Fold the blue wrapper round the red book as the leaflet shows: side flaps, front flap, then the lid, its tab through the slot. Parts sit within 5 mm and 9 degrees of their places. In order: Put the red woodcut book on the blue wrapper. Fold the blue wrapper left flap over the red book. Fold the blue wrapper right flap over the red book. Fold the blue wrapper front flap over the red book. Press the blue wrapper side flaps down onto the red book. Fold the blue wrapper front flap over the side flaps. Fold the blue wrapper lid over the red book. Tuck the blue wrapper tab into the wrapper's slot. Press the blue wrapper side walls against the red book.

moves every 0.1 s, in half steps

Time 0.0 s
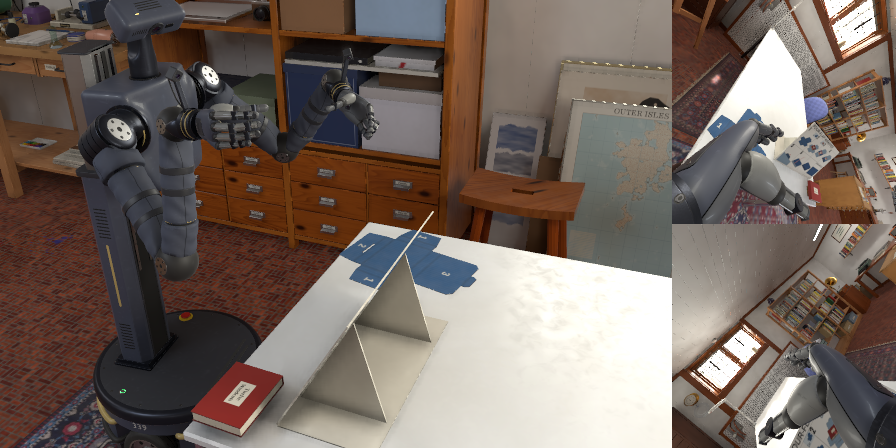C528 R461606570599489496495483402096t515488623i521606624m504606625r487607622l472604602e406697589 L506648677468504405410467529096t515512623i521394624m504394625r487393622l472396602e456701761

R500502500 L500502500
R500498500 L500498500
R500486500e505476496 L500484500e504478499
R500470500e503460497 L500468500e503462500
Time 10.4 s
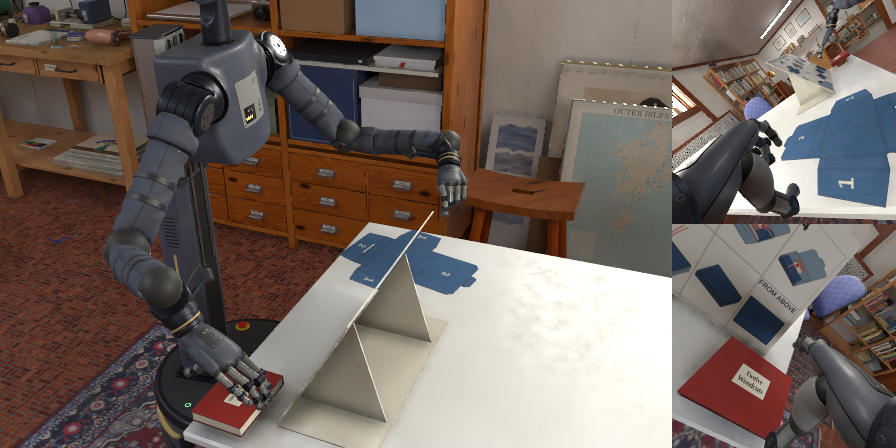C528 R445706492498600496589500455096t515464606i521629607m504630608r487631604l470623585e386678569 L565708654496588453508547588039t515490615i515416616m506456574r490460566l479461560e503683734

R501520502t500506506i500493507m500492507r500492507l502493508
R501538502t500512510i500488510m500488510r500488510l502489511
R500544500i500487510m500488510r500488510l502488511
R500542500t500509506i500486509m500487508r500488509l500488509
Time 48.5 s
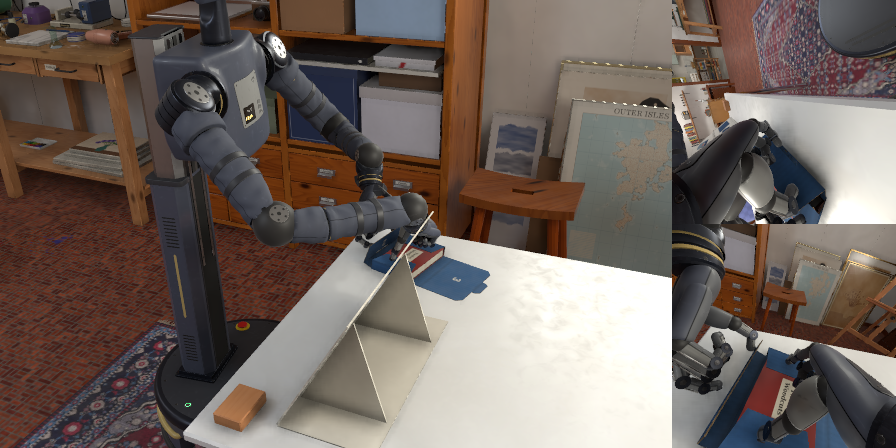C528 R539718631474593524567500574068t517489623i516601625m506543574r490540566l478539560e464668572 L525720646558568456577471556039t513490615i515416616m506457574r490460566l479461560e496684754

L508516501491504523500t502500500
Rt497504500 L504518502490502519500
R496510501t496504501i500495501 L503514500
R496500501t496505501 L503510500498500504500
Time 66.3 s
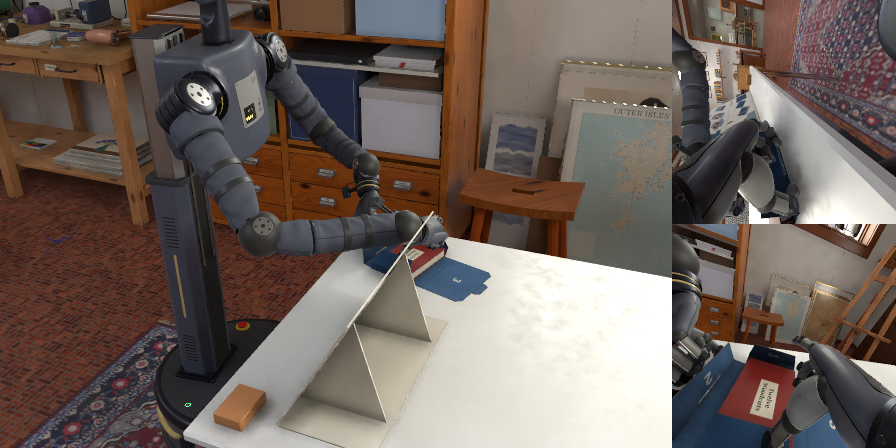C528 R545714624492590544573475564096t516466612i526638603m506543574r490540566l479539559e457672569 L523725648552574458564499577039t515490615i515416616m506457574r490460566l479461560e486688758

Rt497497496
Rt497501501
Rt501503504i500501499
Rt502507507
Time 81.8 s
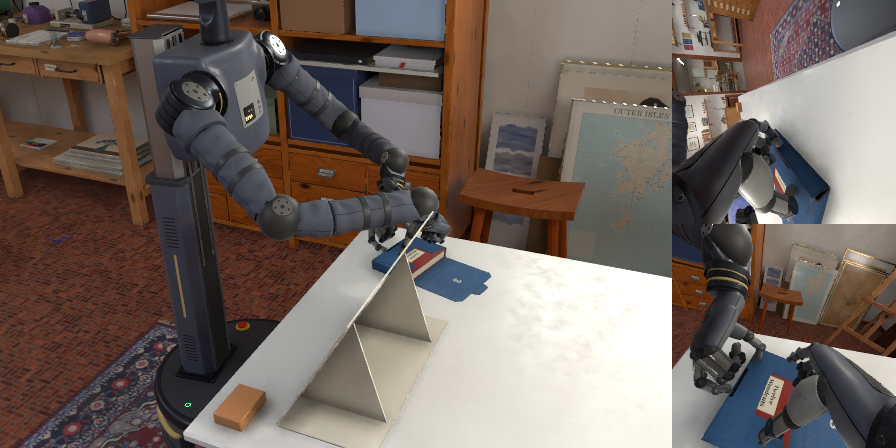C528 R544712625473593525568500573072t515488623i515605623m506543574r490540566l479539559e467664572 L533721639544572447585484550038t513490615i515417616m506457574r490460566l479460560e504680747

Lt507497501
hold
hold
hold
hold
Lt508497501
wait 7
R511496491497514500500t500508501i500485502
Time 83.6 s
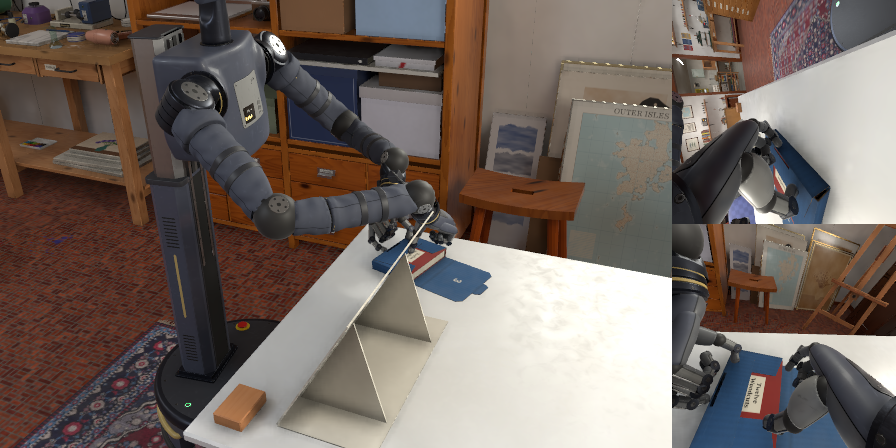C528 R550709619479595524585505552043t515503624i516580614m506543574r490540566l479539559e466661568 L533721639544572447585484550039t513490615i515416616m506457574r490460566l479460560e504680747

R530506474490534501500t500512485i501490490
R528510474490534501500t500511485i501491497 Lt509496501
R528510474492534499500t501511489i501495499 Li500501500
R529510475492534499500t501511495i500495500 Li501500500
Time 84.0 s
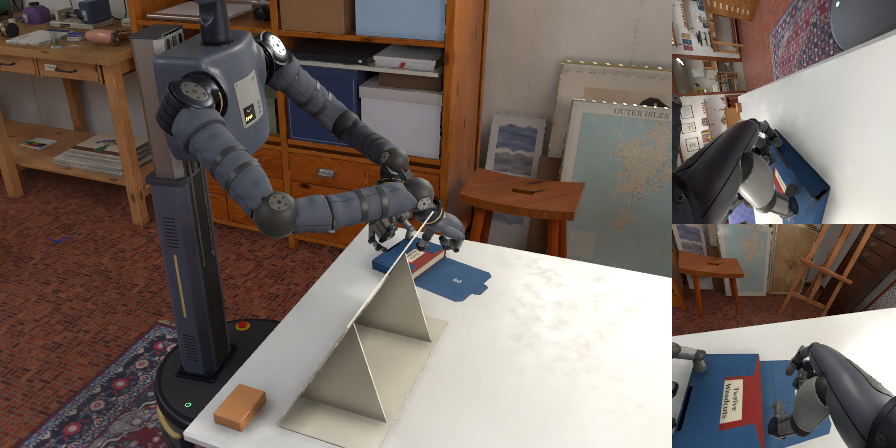C528 R556711614485596522596508528024t516518607i517570607m506543574r490540566l479539559e466660567 L533720639544572447585484550038t513490615i515416616m506457574r490460566l479460560e504680747

R529510475490534501500t501510498i500495500 Li501500500
R529512475490534501500t500502499i500498499 Li499500500
R529512475490534501500t501507497i502491496m500500498r500501498l500500498 Li499500500
R529514475490534501500t500501500i500498500m500501500r499500500l500500501
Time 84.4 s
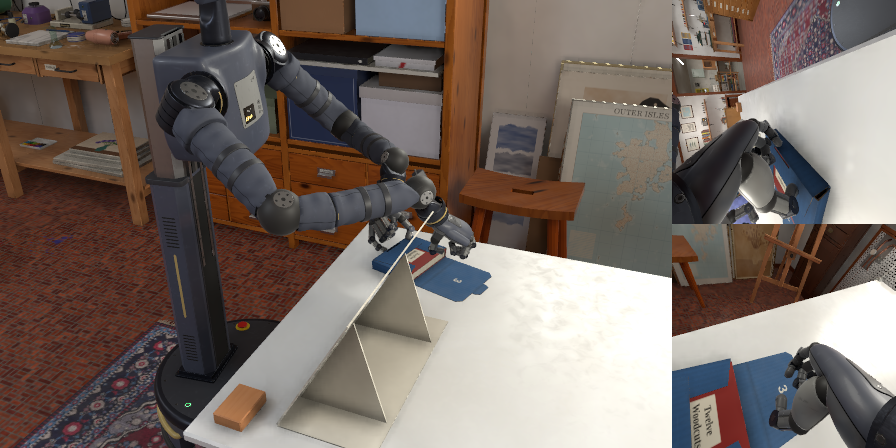C528 R562712608490598519599510502012t517527605i518564605m506543573r490540565l479539558e468659568 L533720639545572447585484550038t514490615i515416616m506457574r490460566l479460560e504680746

R529516475490534501500t501502501m500500501l500500501
R529516475490534501500t500500501i500499501m500500501r500500501l500500501
R527516477490532501500t501509497i502491496m500500498r500501498l500500498e523490517 Lt508496500
R527518477490532501500t500501500i500501500m500500501r501500500l501500500
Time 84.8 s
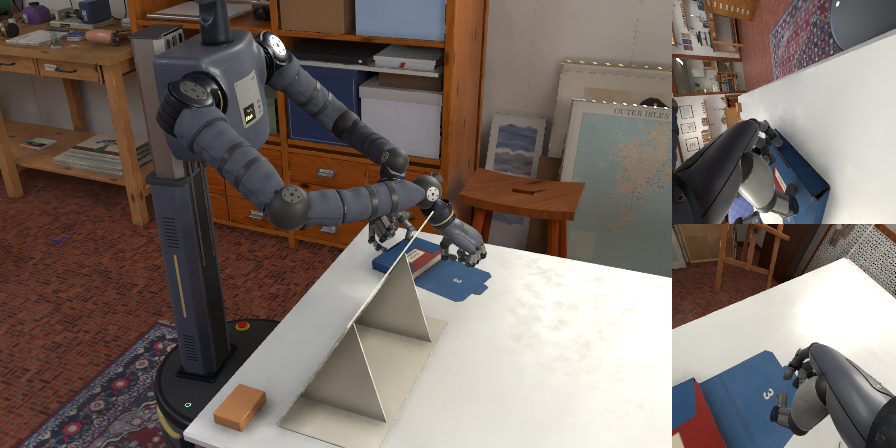C528 R568715603493599514597510476005t518531605i519560605m506543573r490541565l478539559e472659572 L533720639544572447585484550038t514490614i515416616m506457574r490460566l479460560e504680746

R529518478490534501500m500500501
R526522478490534501500r500500501
R527524479490534501500
R524526479489534502500
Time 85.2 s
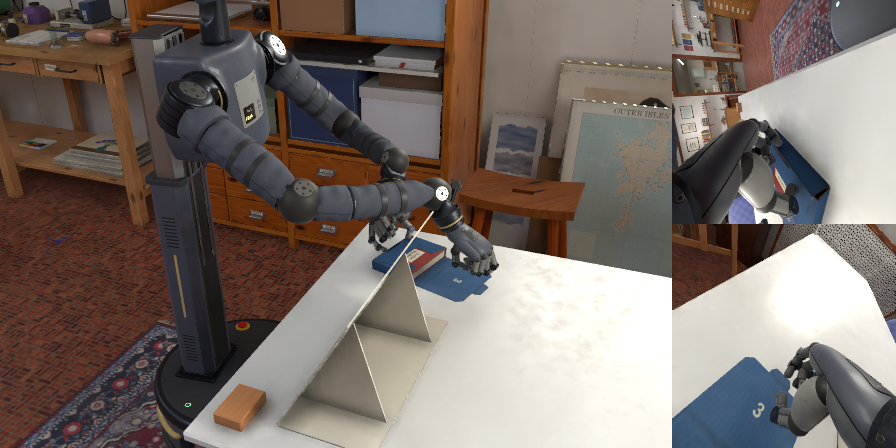C528 R573718598495600509588508454011t517528606i518565607m506543574r490540566l479539560e477659579 L533720639544572447585484549038t514490614i515416615m506457574r490460566l479460560e504680746

R524528482490532501500 Lt507497501i499501501
R521534482492524499500
R520538483494514500500
R514536488
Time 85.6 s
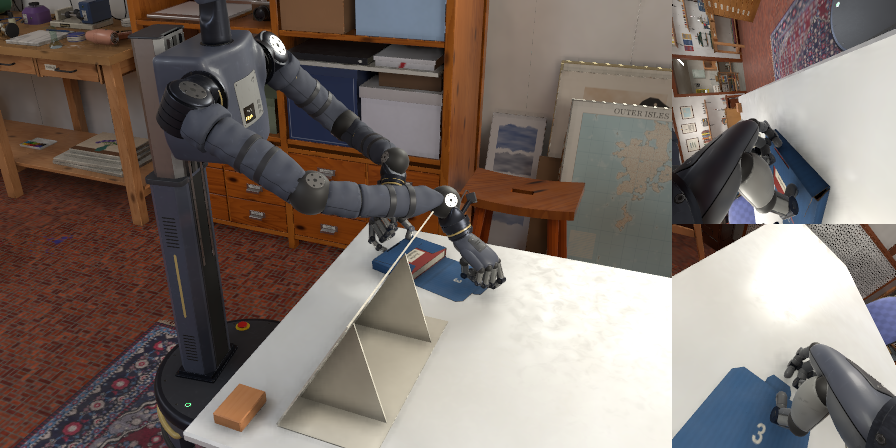C528 R577725594496600504578506438011t517528606i518566607m506543574r490540566l479539560e482659589 L533721639544572447586484549038t513490614i515416616m506457574r490460566l479460560e504680746

R509530495
R502522499 Li500501500
R497512503
R494506505
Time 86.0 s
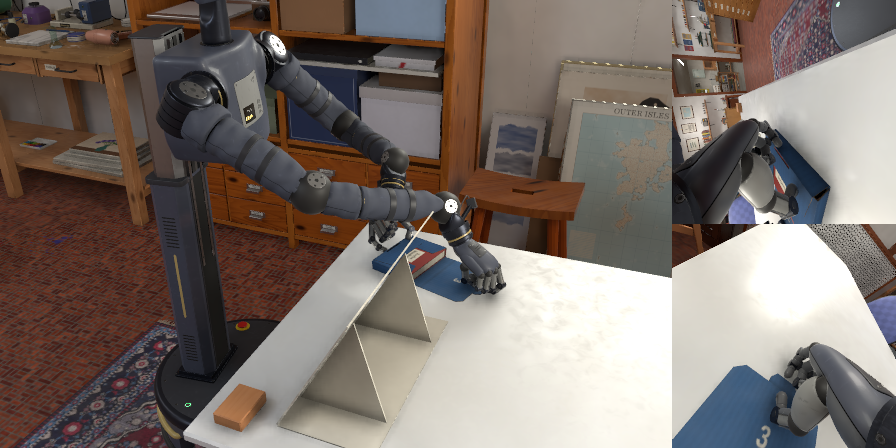C528 R577728594496600503578505438011t517528606i518566607m506543574r490540566l479539560e483660591 L533720639544572447586484549038t513490614i515416616m506457574r490460566l479460560e504680746

R492506507i500500501
R495506504 Lt508496501
R497508503
hold
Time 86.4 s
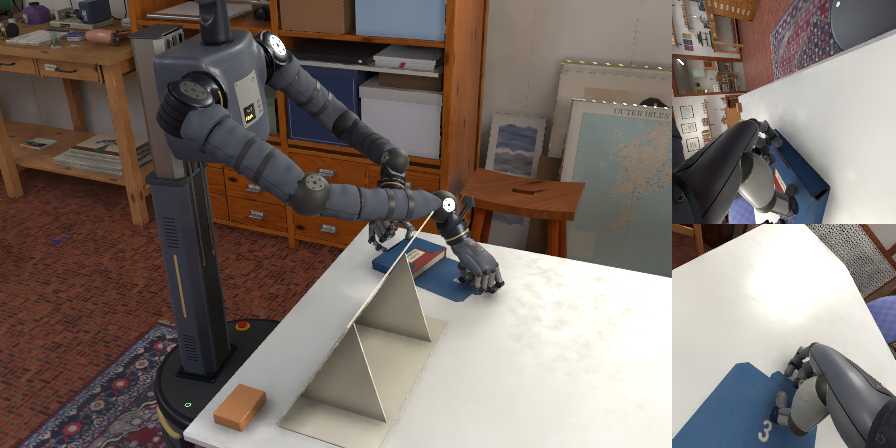C528 R576728595497600503578505438013t517528606i517568608m506543574r490540566l479539560e482661590 L533720639544572447585484549038t513490615i515416616m506457574r490460566l479460560e504680746

Ri500497499
Ri500496499
hold
R500510500500502500500i500495499
R500508500493502492500
R500508500488500486500i500495499
R500506500487500485500
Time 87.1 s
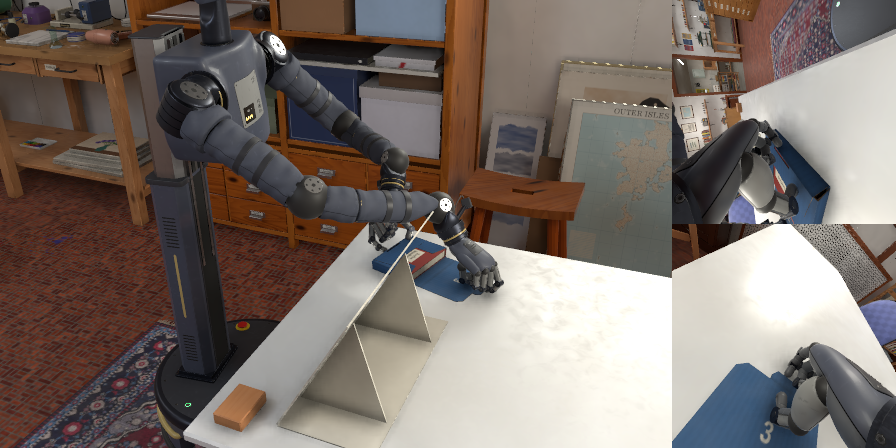C528 R577728595502600498578497438013t517528606i517567609m506543574r490540566l479539560e480662589 L533720639544572447585484549038t513490615i515416616m506457574r490460566l479460560e504680746

R500504500488500486500i500495498
R500506500490500488500e491502487
R498506501491500487500
R498504501492500488500i500495498
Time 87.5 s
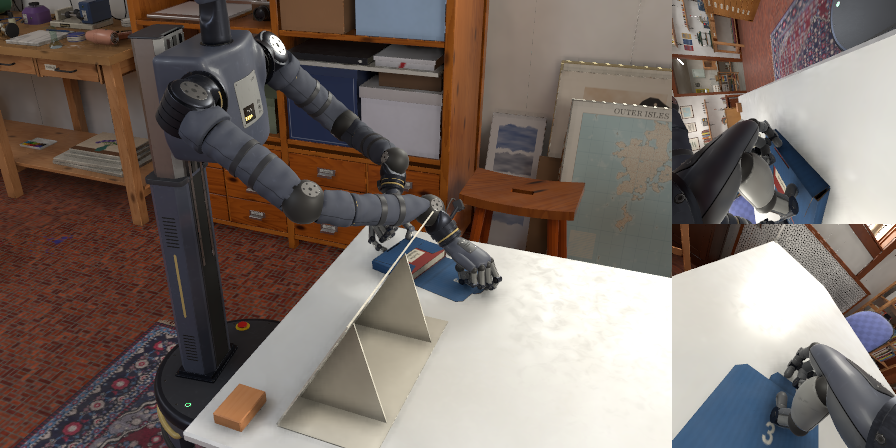C528 R577727595513599490577484438011t517528606i518564608m506543574r490540566l479539560e478664587 L533720639544572447585484549038t513490615i515416616m506457574r490460566l479460560e504680746

R498504501493500492500i500499499
R501502502500500500500i500502501 Li500500499
R500500503505500506500t500499501
R498498501507500508500i500502501
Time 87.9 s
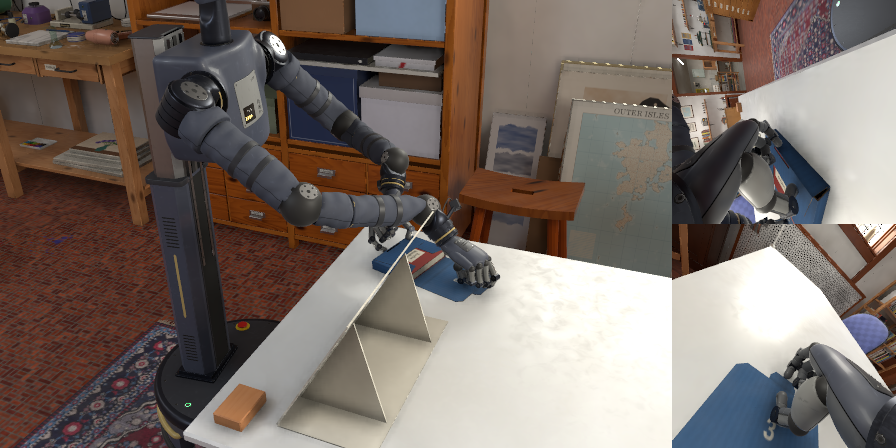C528 R576727595513599490577483438011t517528606i518565608m506543574r490540566l479539560e478664586 L533720639544572447585484550038t514490614i515416615m506457574r490460566l479460560e504680746

R498496501
R498498504503500503500
R497500505502500506500 Li500500501
R497500503506500510500
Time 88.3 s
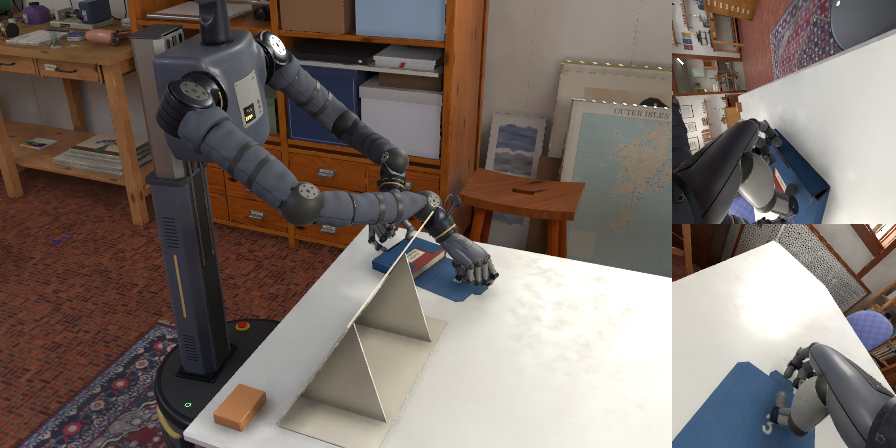C528 R575725596511599492577487438011t517528607i518565608m506543574r490540566l479539560e478663585 L533720639545572447585484550038t514490614i515416615m506457574r490460566l479460560e504680746

R498500504510500512500
R495504504510500512500
R494508505510500512500
R495510507509500511500
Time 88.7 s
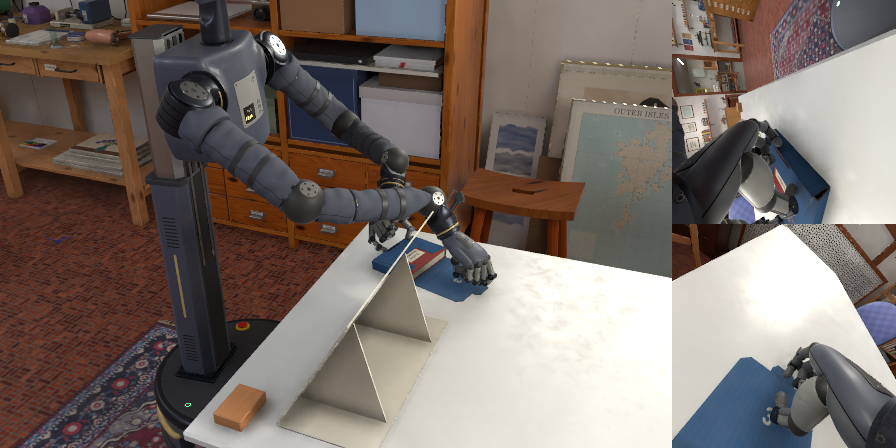C528 R573725598502600499578498438011t517528607i518565608m506543574r490540566l479539560e479662585 L533720639544572447585484550038t514490615i515416616m506457574r490460566l479460560e504680746

R495510507506500510500
R494510505504500507500 Lt507496500
R495510504503500503500
R497512503
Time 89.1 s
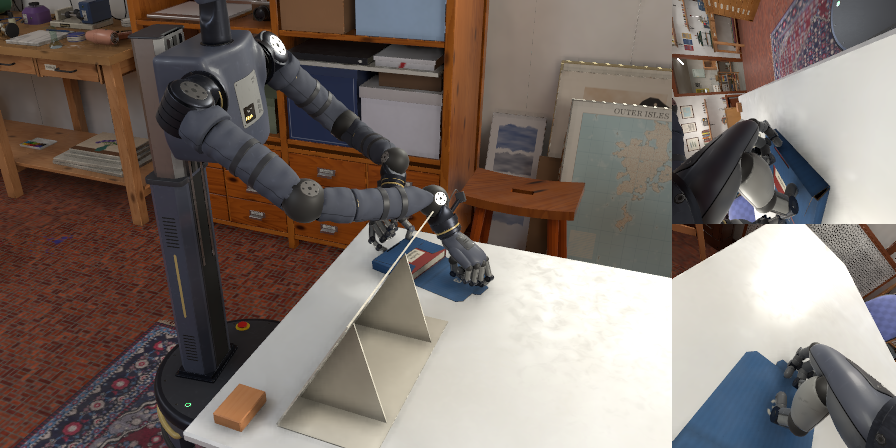C528 R571726599496600503578505438011t517528607i518565608m506543574r490540566l479539560e479662586 L533720639544572447585484550038t514490614i515416616m506457574r490460566l479460560e504680746

R498512501
R501510502
R502506499
R508496493
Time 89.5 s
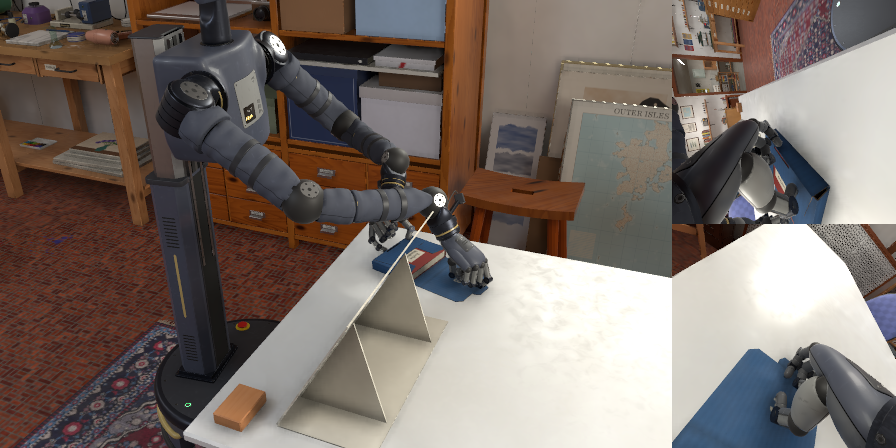C528 R571727600496600503578505438011t517528607i518565608m506543574r490540566l479539560e479663586 L533720639544572447585484549038t514489614i515416616m506457574r490460566l479460560e504680746

R514486488
R518478487
R518478484 Li500501501
R514486488
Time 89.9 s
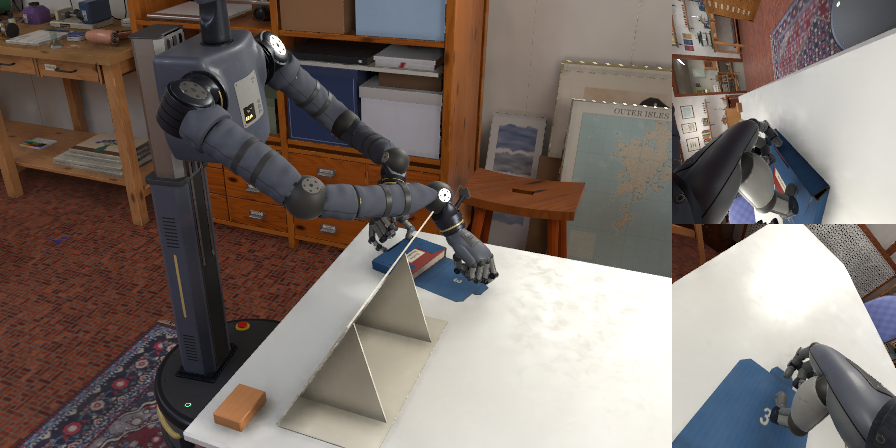C528 R574723597496600503578505438011t517528607i518565608m506543574r490540566l479539560e480660586 L533720639544572447585484549038t514489614i515416616m506457574r490460566l479460560e504680746

hold
hold
hold
R509510489
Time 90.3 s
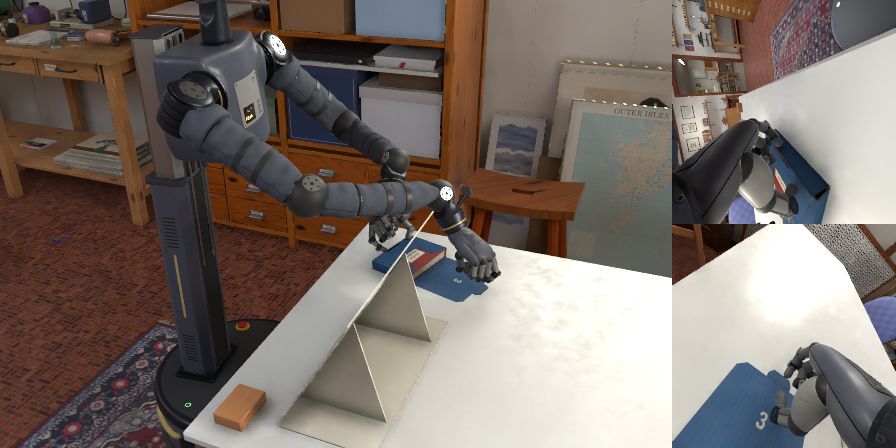C528 R574722597496600503578505438011t517528607i518565608m506543574r490540566l479539560e481660586 L533720639544572446586484549038t513490614i515416616m506457574r490460566l479460560e504680746

R516516481 Li499501500
R516522481
R512528487
R508528491
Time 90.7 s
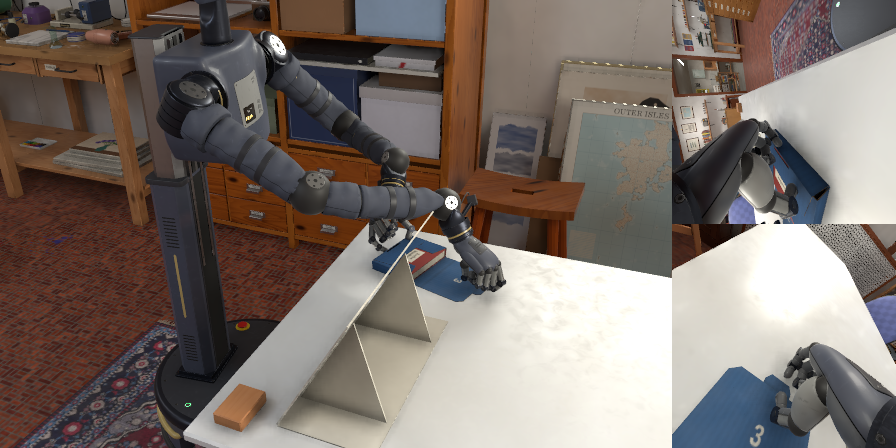C528 R577726593496600503578505438011t517528607i518565608m506543574r490540566l479539560e482659590 L533721639544572447586484549038t513489614i515416616m506457574r490460566l479460560e504680746

R505522496 Lt508496501
R500514500
R497510503
R494508505
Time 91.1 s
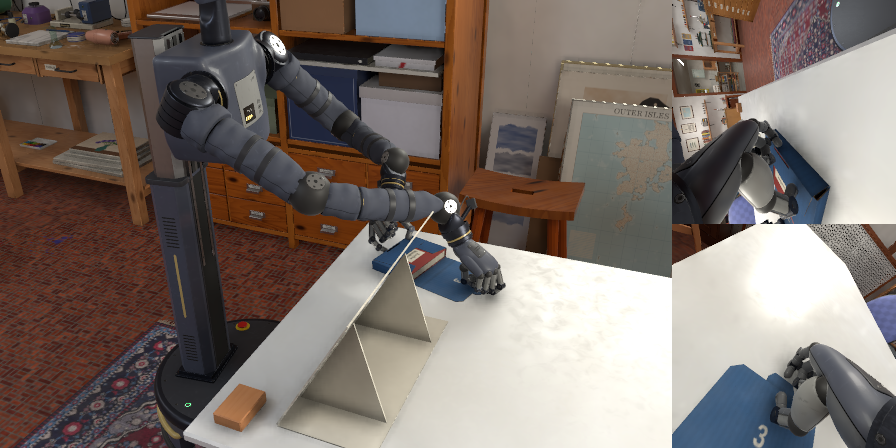C528 R577728593496600503578505438011t517528607i518566608m506543574r490540566l479539560e482660591 L533721639544572447586484549038t513490614i515416616m506457574r490460566l479460560e504680746

R491508508 Li500501499
Ri499500500
Rt500500499
R498508501
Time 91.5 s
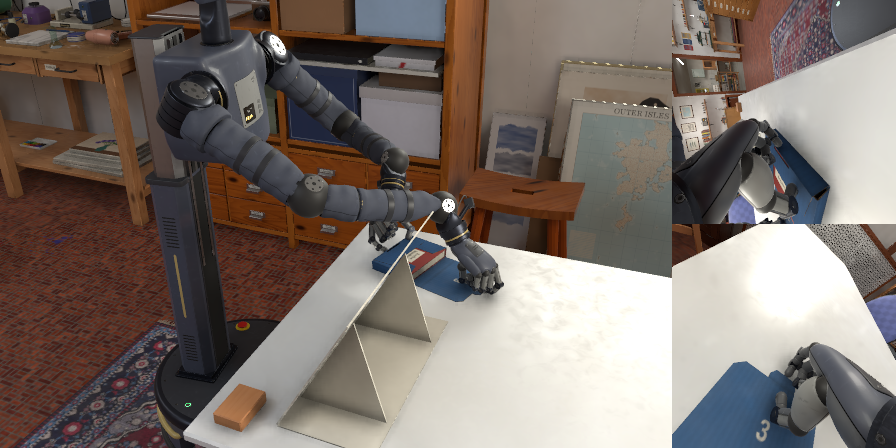C528 R576728594496600503578505438013t517528606i517568608m506543574r490540566l479539560e482661590 L533721639544572447585484550038t513489614i515416615m506457574r490460566l479460560e504680746

Re501494492
Ri500497499
Ri500496499
R500508500500500500500 Li500500501
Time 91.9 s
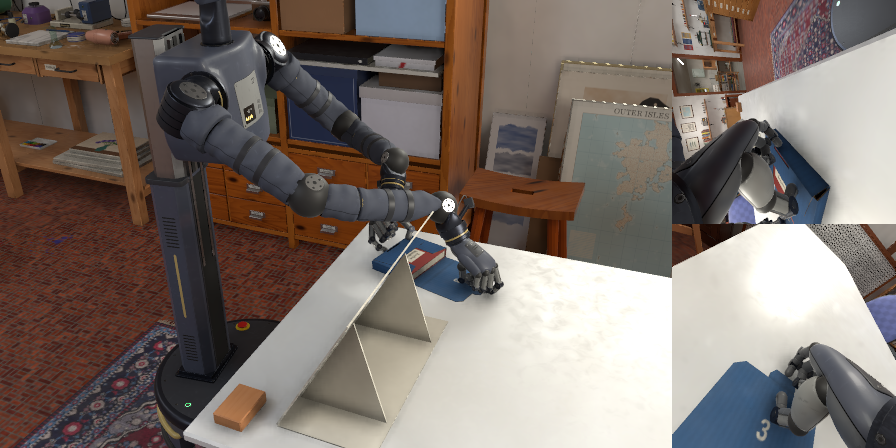C528 R576728594497600503578505438013t517528606i517568608m506543574r490540566l479539560e482660589 L533721639544572447585484550038t513490614i515416615m506457574r490460566l479460560e504680746

R498508501497500497500
R498506501493500492500i501495499
R498506501491500489500
R498504501491500489500
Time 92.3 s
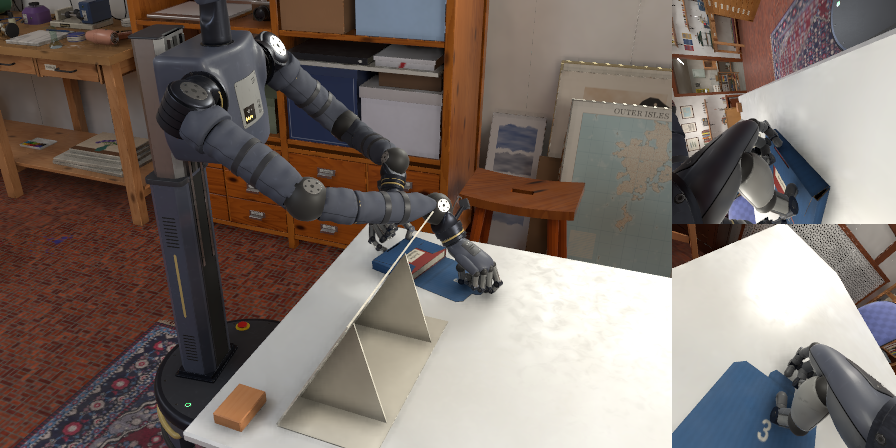C528 R576728594502600499578498438012t517528606i517568609m506543574r490540566l479539560e480662587 L533720639544572447585484550038t513490614i515416616m506457574r490460566l479460560e504680746

R498504501495500494500i500494498
Ri500494497
hold
hold
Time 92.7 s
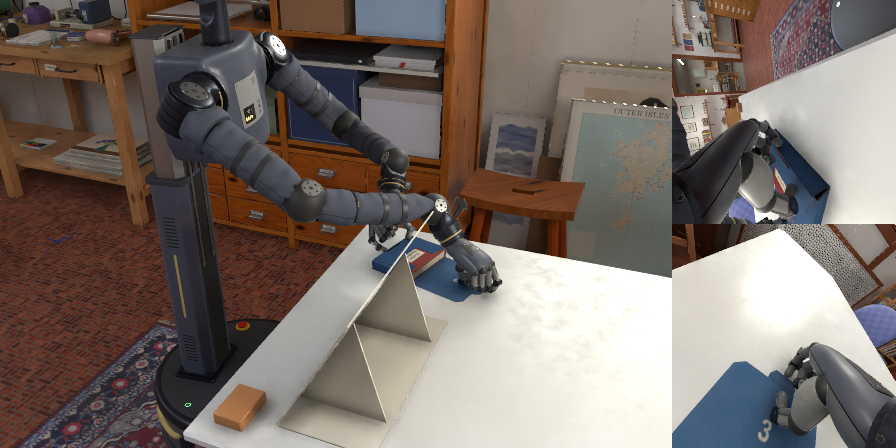C528 R576728594505600496578494438012t517528606i517567608m506543574r490540566l479539560e479662587 L533720639544572447586484549038t513490614i515416616m506457574r490460566l479460560e504680747

R501504502500500500500i501493497
R500504503499500498500t500500501
R500506503492500491500
R500506503484500482500
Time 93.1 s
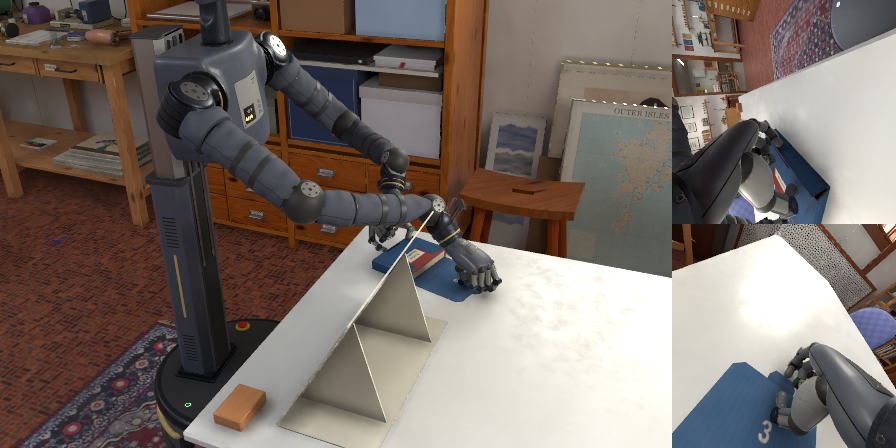C528 R576727594510599492578488438012t517528606i517566608m506543574r490540566l479539560e479663586 L533720639544572447586484549038t513490614i515416616m506457574r490460566l479460560e504680747

R497506503486500480500i501494497
R498508504488500484500 Li499499500
R498508504488500486500
R498510504490500488500 Lt508496500
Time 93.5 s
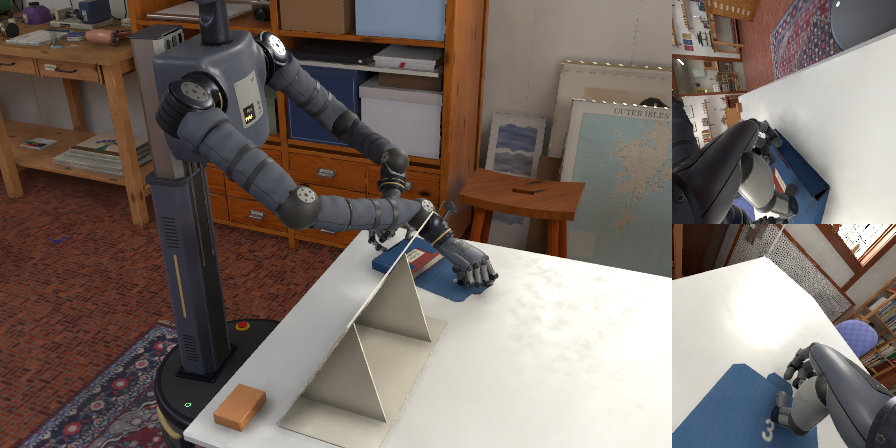C528 R576726594521596483575473440008t517529606i518561606m506543574r490540566l479539560e476666585 L533721639544572447585484549038t513490614i515416616m506457574r490460566l479460560e504680746

R500512500493500492500i499502501
Rt501498500i499504502
R502514499i499504502
Rt501497500
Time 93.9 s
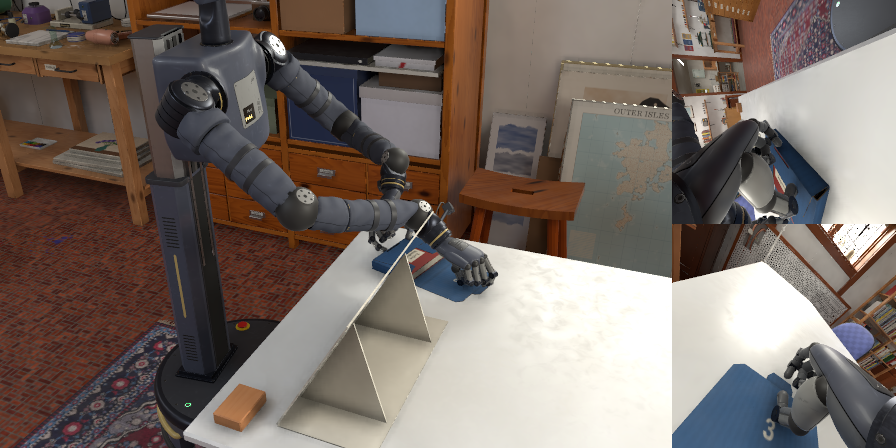C528 R576726594523595482575470441009t517530605i518565607m506543574r490540566l479539560e475666585 L533721639544572447586484549038t513489614i515416616m506457574r490460566l479460560e504680746

R503512497501500502500 Li500500501
R506508495508500512500 Lt509496501
R511504491515500521500t502496502
R514504488518500524500
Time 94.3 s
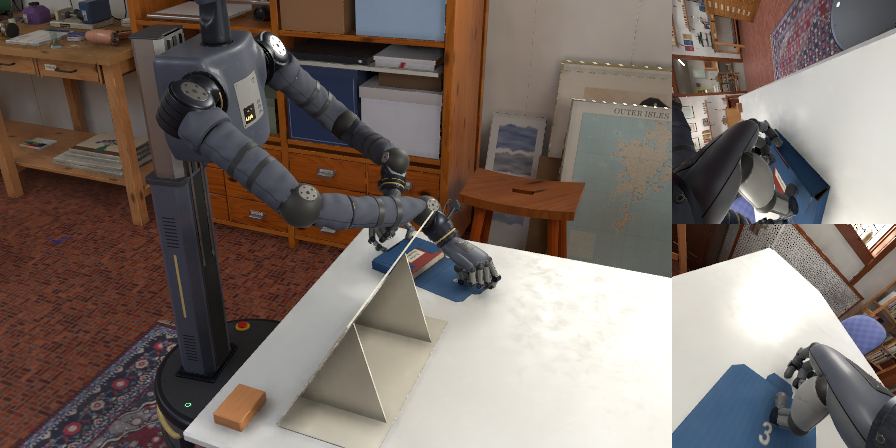C528 R576726594515598488577481439012t518527606i517565608m506543574r490540566l479539560e477664585 L533720639544572446586484549038t513490614i515416616m506457574r490460566l479460560e504680746

R514506488518500524500t500500501
R509510495520500523500t499502500e526472518
R504510499517500520500t499502499
R500506503510500512500
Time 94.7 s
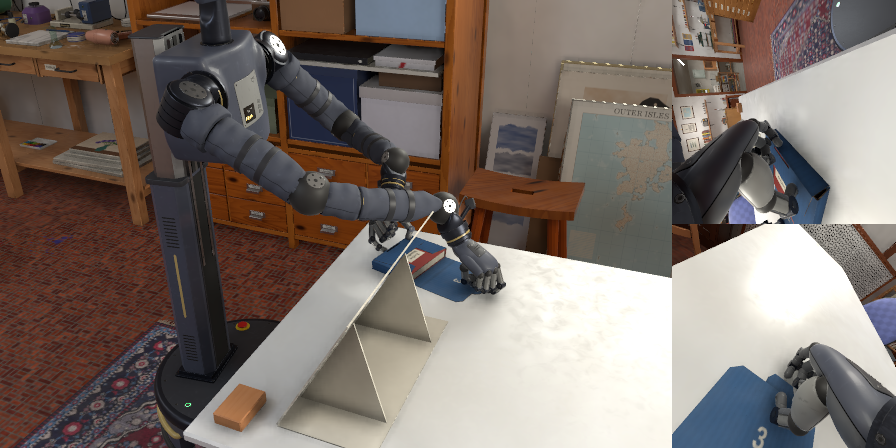C528 R577728593497600502578504438012t517528607i517565608m506543574r490540566l479539560e482660590 L533720639544572446586484549038t513489614i515416616m506457574r490460566l479460560e504680746

R495506504
R494504505
R494504505 Li499500500
R497504503
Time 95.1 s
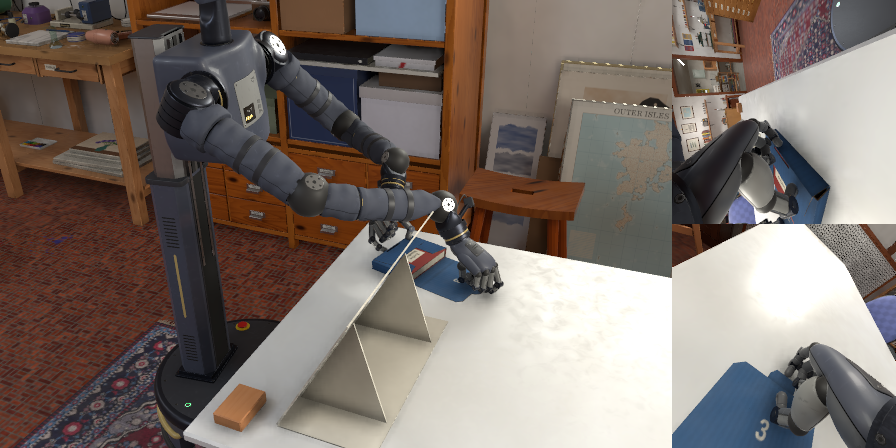C528 R576727594497600503578505438013t517528606i517568608m506543574r490540566l479539560e482660589 L533720639544572447586484549038t513489614i515416616m506457574r490460566l479460560e504680746

R498502501
R498500501 Lt509497500
R498500501i501496499
R498500501
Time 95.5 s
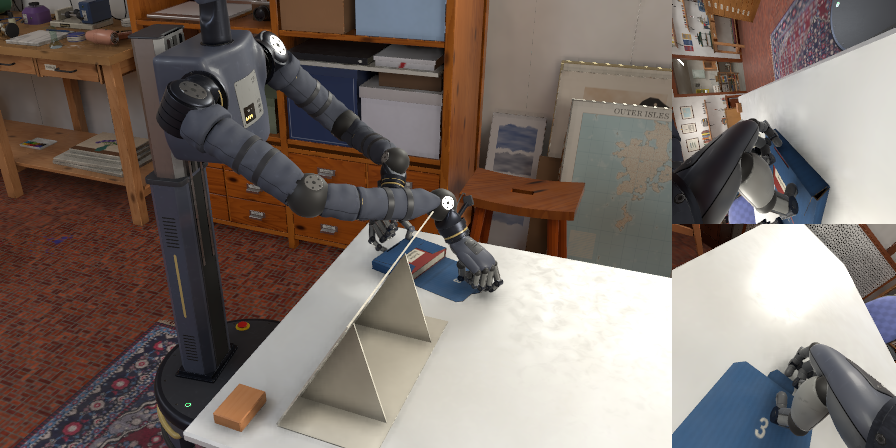C528 R575726594496600503578505438013t517528606i517569609m506543574r490540566l479539560e481660588 L533721639544572447586484549038t513489614i515416616m506457574r490460566l479460560e504680746

R498500504i501495498
R497500505
R497500505i501494497
R497502505
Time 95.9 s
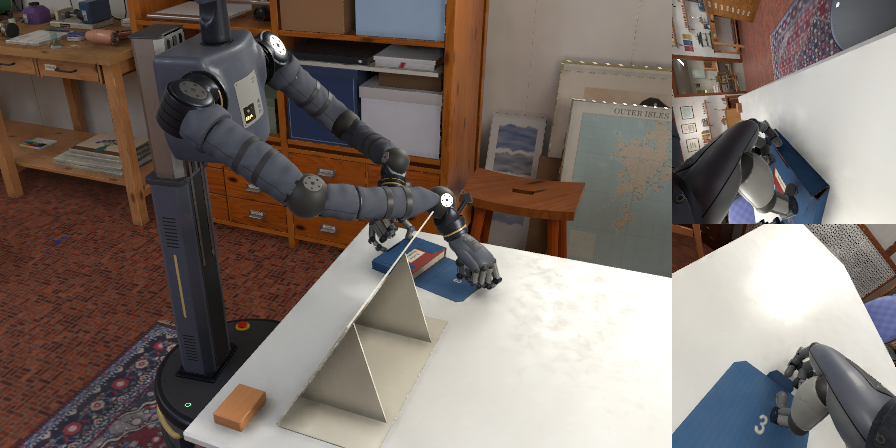C528 R575725595496600503578505438012t517528606i518566607m506543574r490540566l479539560e481660587 L533721639544572447586484549038t513489614i515416616m506457574r490460566l479460560e504680746

R497504505i500495498
hold
Ri500498500
Ri500499501
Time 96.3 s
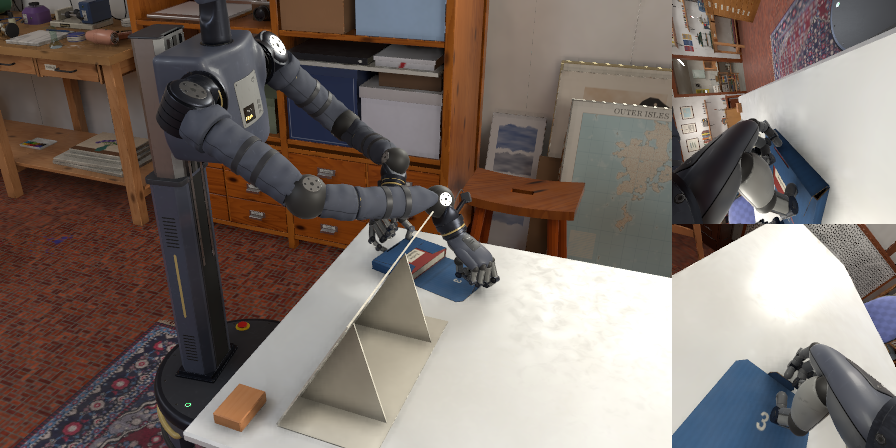C528 R574725596496600503578505438010t517528606i518563606m506543574r490540566l479539560e480660586 L533721639544572447586484549038t513489614i515416616m506457574r490460566l479460560e504680746

hold
R500506500
R497504503i499500501
R494504505i499501501
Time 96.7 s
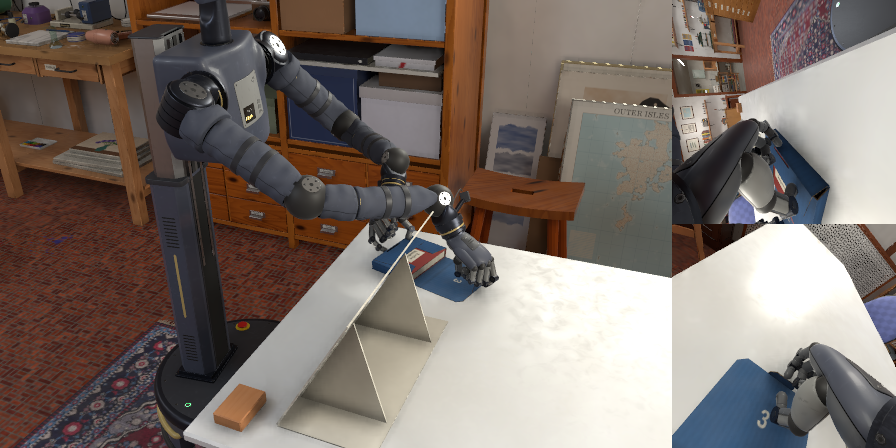C528 R574725596496600503578505438010t517528606i518564607m506543574r490540566l479539560e480660586 L533721639544572447586484549038t513489614i515416616m506457574r490460566l479460560e504680746

R494508505i499501501
R494510505i499501501 Lt509497501
R494510505
R494510505
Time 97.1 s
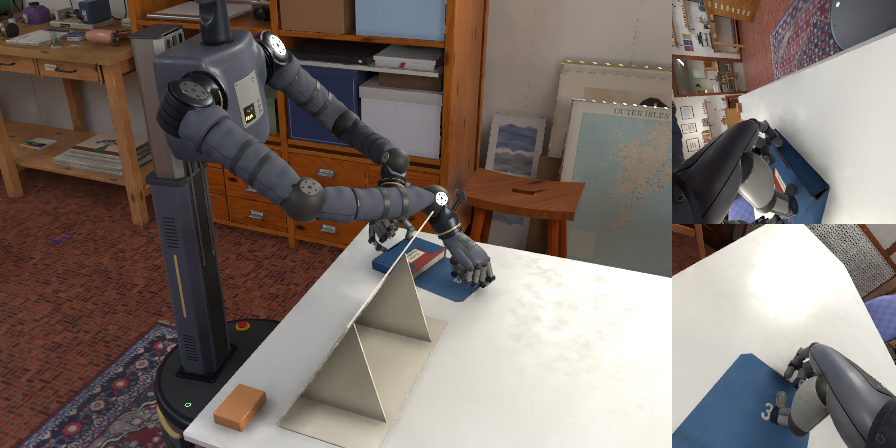C528 R572725598496600503578505438011t517528606i517566608m506543574r490540566l479539560e479661585 L533721639544572447586484549038t513489614i515416616m506457574r490460566l479460560e504680746

R495512507
R495514507
R497514505
R498512501
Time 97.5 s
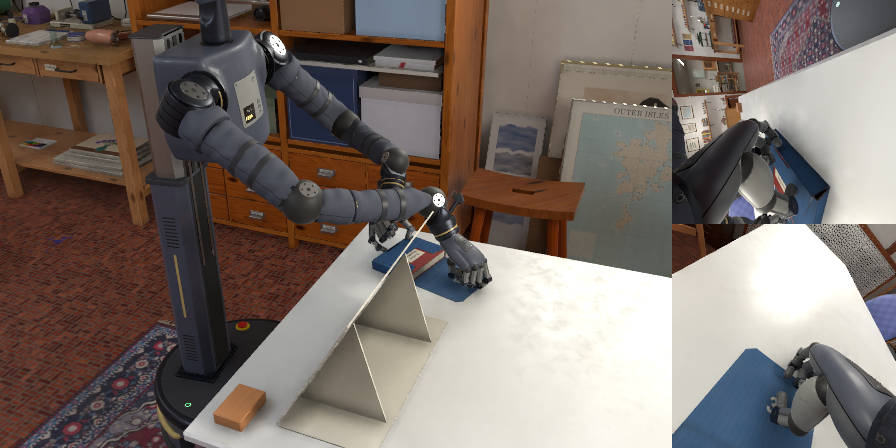C528 R570727599496600503578505438011t517528606i517566608m506543574r490540566l479539560e478662585 L533721639544572447586484549038t513490614i515416616m506457574r490460566l479460560e504680746

R500510500
R502506499
R506498495
R512488490
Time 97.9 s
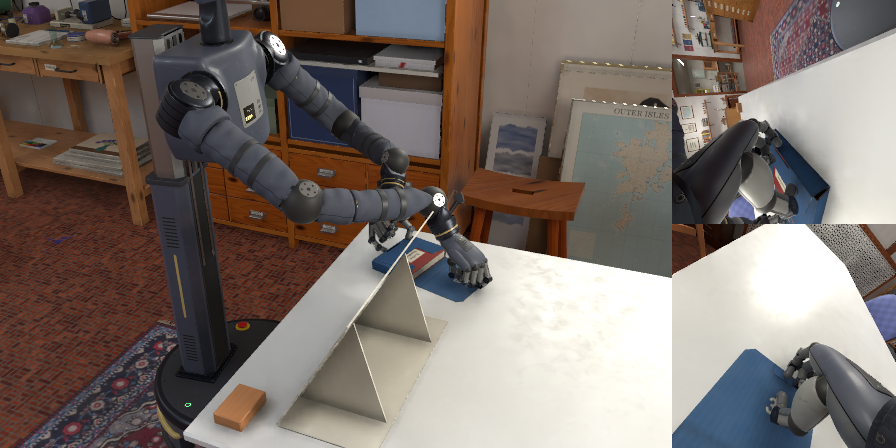C528 R571726598496600503578505438011t517528606i517565608m506543574r490540566l479539560e478662585 L533721639544572447586484549038t513490614i515416616m506457574r490460566l479460560e504680746

R518480484i500501499
R520478483
R513486491
R506498498
